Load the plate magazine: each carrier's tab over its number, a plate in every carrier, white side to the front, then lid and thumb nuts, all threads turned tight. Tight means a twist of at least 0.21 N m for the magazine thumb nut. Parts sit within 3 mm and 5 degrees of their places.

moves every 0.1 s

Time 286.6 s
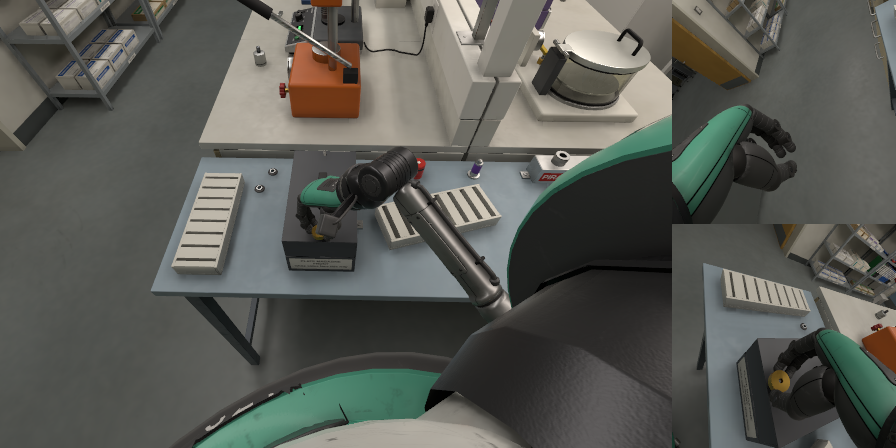C555 R492622335497600498423499564020t514529624i524564626m506564625r490542556l478541551e567600264 L361588261500600500547500412009t514465624i523441626m506441625r490459566l479460559e410587183 E471554

hold
hold
R501502500t502510497i499493498m500496498
Rt499500500i500499500m500499500
Rt500499500i500501500m500501500
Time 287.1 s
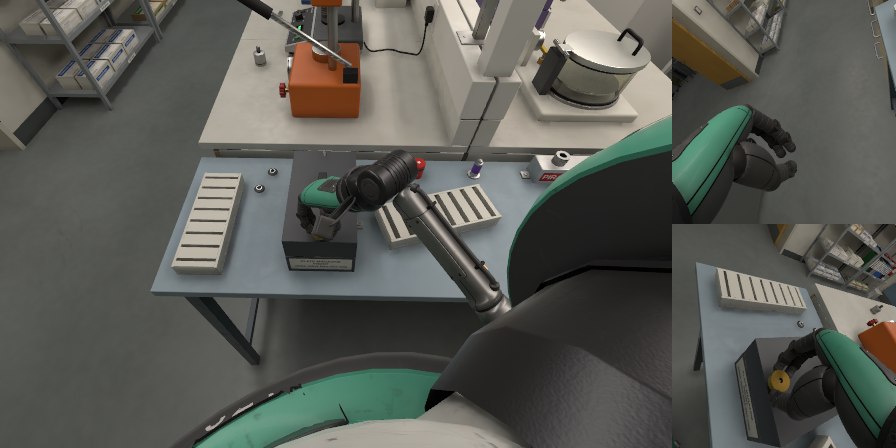C555 R492622334496600498424499565021t514528624i524565626m506564625r490542556l478541551e566600263 L361588261500600500547500412009t514465624i523441626m506441625r490459566l479460559e410587183 E471554

Rt500499500i500502500m500502500
Rt500498500i500502500m500502500
Rt500497500i500502500m500503500
Rt500496500i499505500m500505500r500500503l500499502
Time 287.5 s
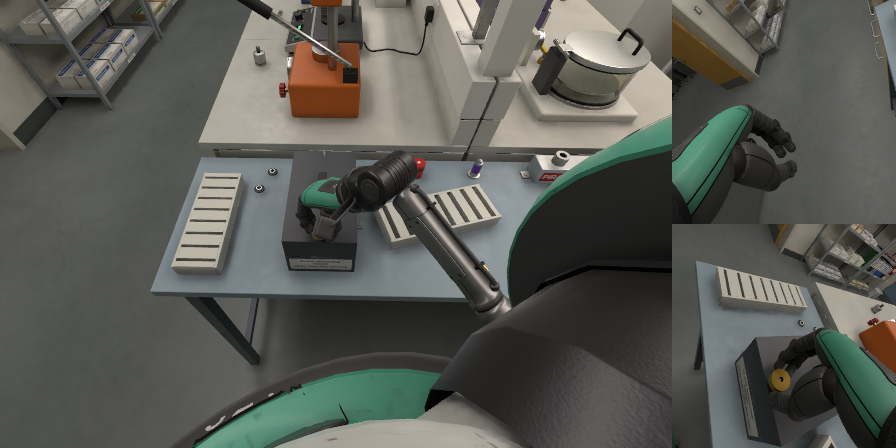C555 R492622334497600498424499565026t514526624i524568626m506567625r490542556l478541551e566600263 L361588261500600500547500412009t514465624i523441626m506441625r490459566l479460559e410587183 E471554

Rt501497500m500504500r500499504l501498505
Ri500503500r501497505
Ri500500499r500499506
R502500503501500499500i500499500l500500502
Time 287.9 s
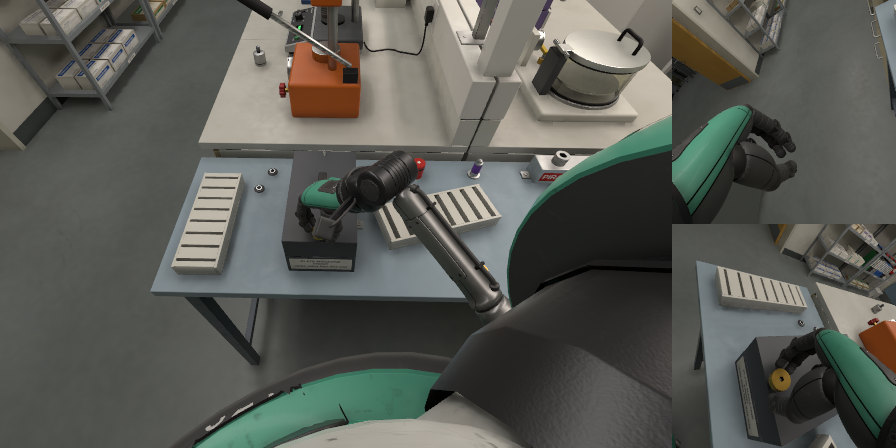C555 R492622334497600498424499565033t515523624i524571626m506571625r490540562l479539556e566600263 L361588261500600500547500412009t514465624i523441626m506441625r490459566l479460559e410587183 E471554

R505500509502500497500r500501503l500500502
R506500514r500500502
R503499517501497499500l501500502
R496499512500495500500r500500501
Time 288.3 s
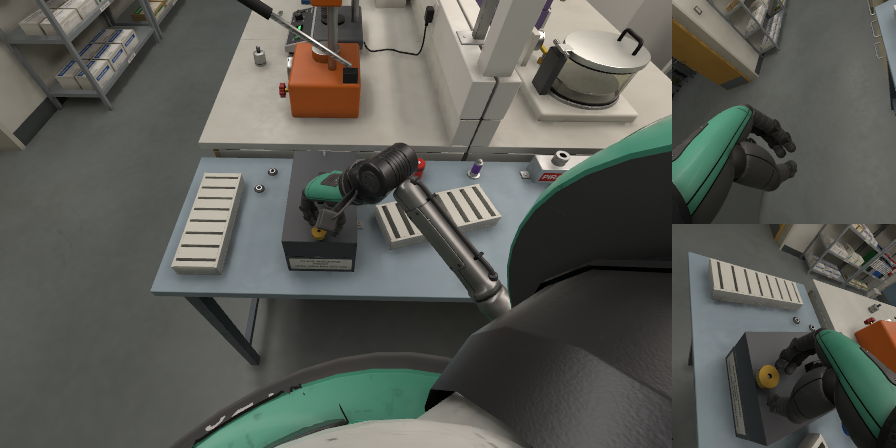C555 R494622339500600500423500564033t515523624i523571626m506571625r490540565l478539558e567600267 L361588261500600500547500412009t514465624i523441626m506441625r490459566l479460559e410587183 E471554

R486499502500495500500
R480500488500495500500
R480500476500495500500
R487500470500495500500t506503500
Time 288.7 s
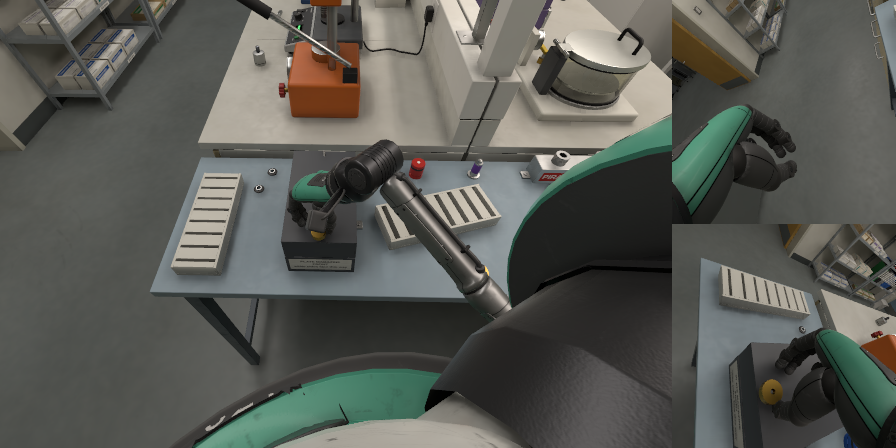C555 R488622336501600500418501558040t505516624i523571626m506571625r490540566l479539559e564600268 L361588261500600500547500412009t514465624i523441626m506441625r490459566l479460559e410587182 E471554

R497499470500495501500t513508500
R509499480500495500500t509510499
R519500491500495500500t502502500e517496489
R523500505500495500500t499500500e516495497
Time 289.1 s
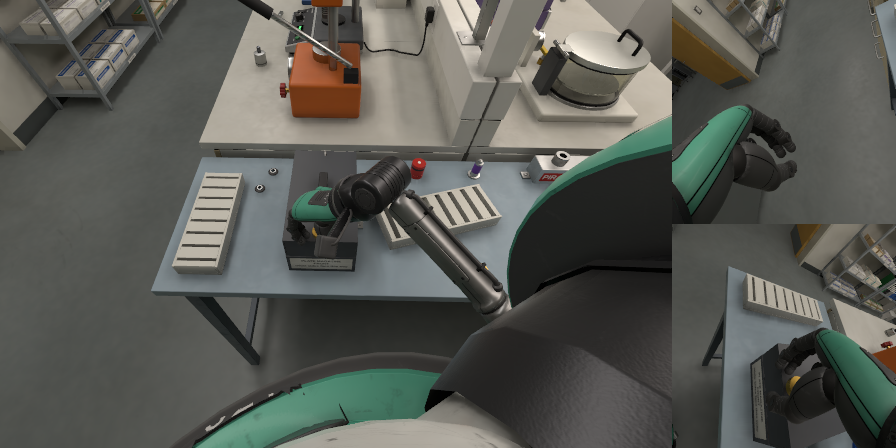C555 R491622328500600500414500552031t517524624i523571626m506571625r490540566l479539559e571599264 L361589261500600500547500412009t514465624i523441626m506441625r490459566l479460559e410587183 E471554

R524501518499495501500t498498500
R520501527500495500500t498499500m499495499
R512502529500496499500m498487498
R502501526500496499500i498491498m499488497
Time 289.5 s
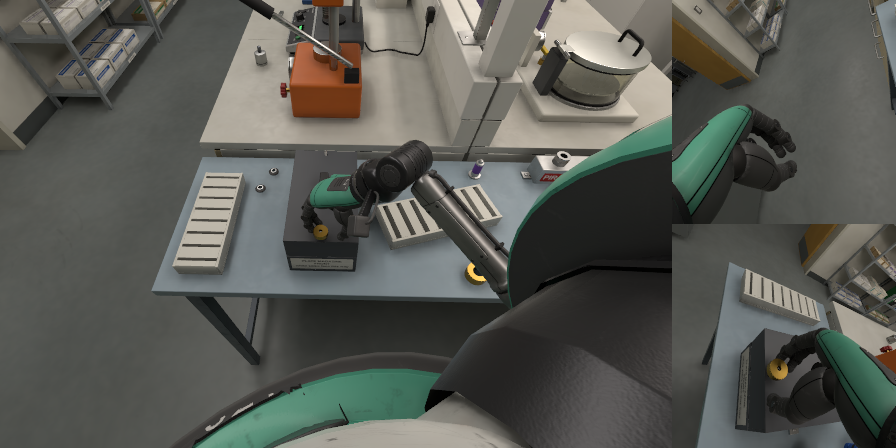C555 R497622336500600500411500545037t515523624i525579627m506572625r490540566l479539559e574598269 L362589261500600500547500412009t514465624i523441626m506441625r490459566l479460559e411587183 E471554

R489500519500495500500i498490498m500497499
R479499507500495500500i500497499m500501500
R476499494500495500500i500500501m500503501
R480499482500495500500i500501501
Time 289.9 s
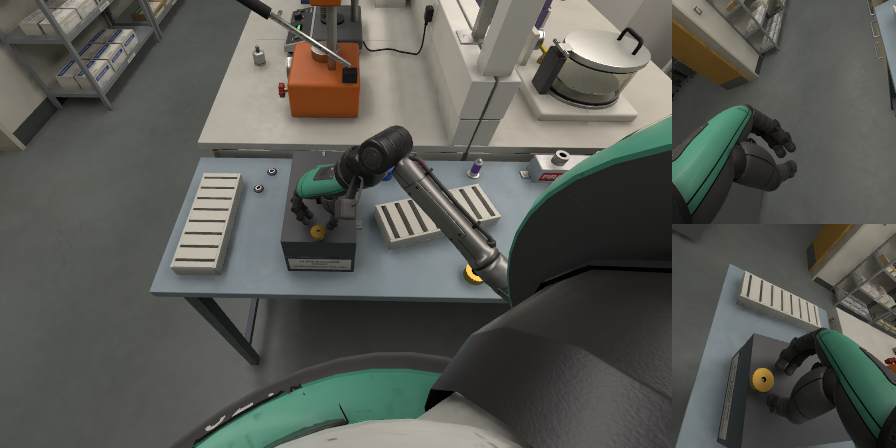C555 R489622340500600499408500538032t515523624i524570625m506570625r490540566l479539559e568598276 L361588261500600500547500412009t514465624i523441626m506441625r490459566l479460559e410587182 E471554

R487500473500495500500
R496500469500495500500t506504500
R505500471500495500500t513509500
R514500483500496500500t510511500e515497486
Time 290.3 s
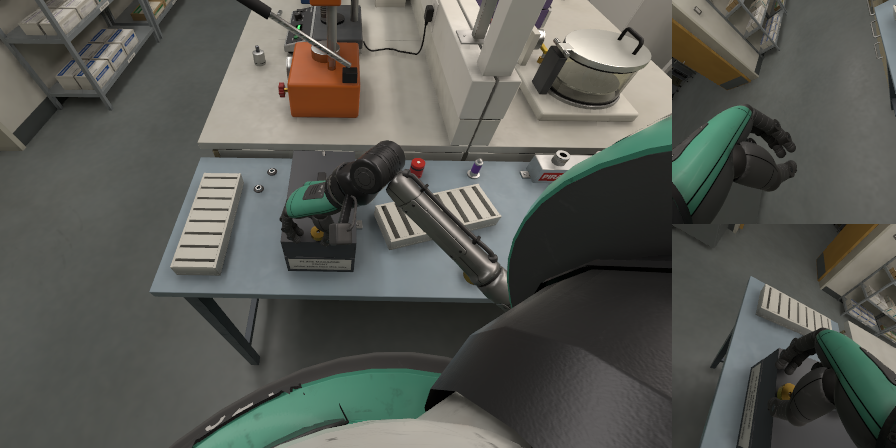C555 R488622329500600500405500531034t514521624i523570626m506571625r490540566l479539559e571598272 L361588261500600500547500412009t514465624i523441626m506441625r490459566l479460559e410587182 E471554

R520500495499495500500t502502500
R521500509499495501500t499499500
R518500523500495500500t497498500
R512501532500495500500
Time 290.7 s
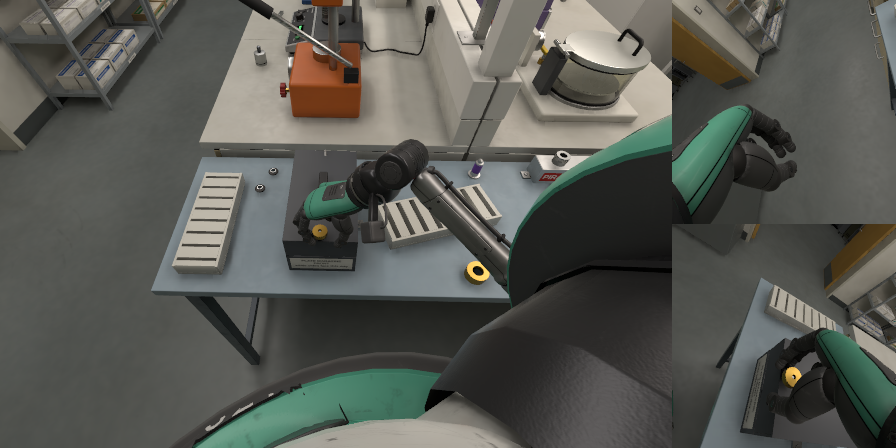C555 R495622331499600500403499524037t516523624i523570626m508581627r490540566l479539559e577596273 L361588261500600500547500412009t514465624i523441626m506441625r490459566l479460559e410587183 E471554

R505501533500496499500m498488498
R496501526500496499500i498492499m499489498
R484501514500495500500i498490498m500498499
R477499501500495500500i500497499m500501500
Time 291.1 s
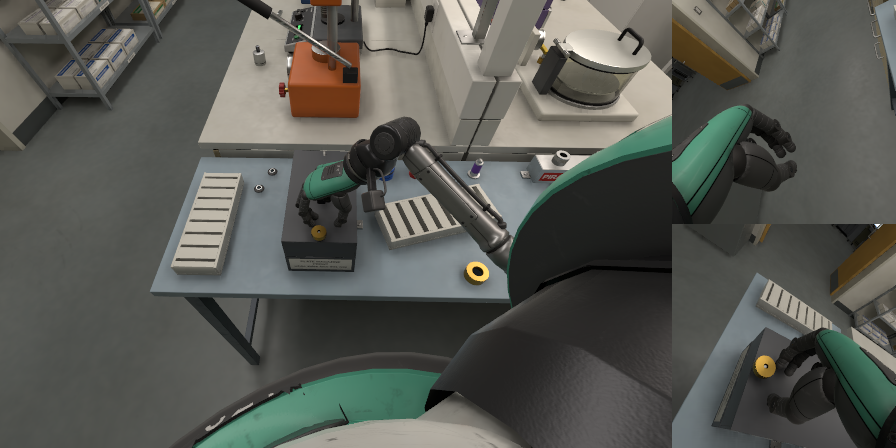C555 R493622341500600499401500516031t515523624i523570625m506568625r490540566l479539559e572595282 L361588261500600500547500412009t514465624i523441626m506441625r490459566l479460559e410587182 E471554

R479499489501495500500i500501500
R486499478501495500500
R495500470500495500500e504503485
R504500469499495500500t506503500
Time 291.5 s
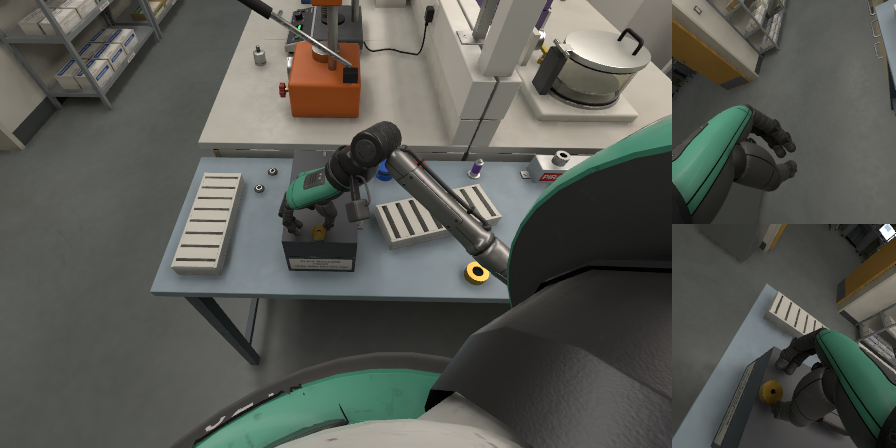C555 R487622334501600501400501509040t506516624i523571625m506570625r490540566l479539559e571596281 L361588261500600500547500412009t514465624i523441626m506441625r490459566l479460559e410587182 E471554

R512500474499495501500t511508500
R518500488500495500500t508510499
R521500501500495500500t501502500
R518500515500495500500
